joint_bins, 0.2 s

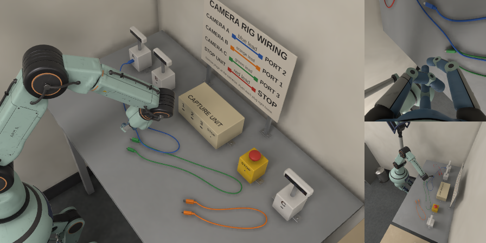R joints 18 23 99 33 79 60, 399 -6 962, -23 59 -78, -15 -81 -57, 19, tips 0 28 101, 10 6 146, -10 6 147. Torso joints 218. Base. Camera 54 -809 2010, 37 51 -77, 81 -59 0

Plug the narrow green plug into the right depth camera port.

133 123 138 110 109 87 34 128 128 129 128 128 128 128 128 128 128 128 128 128
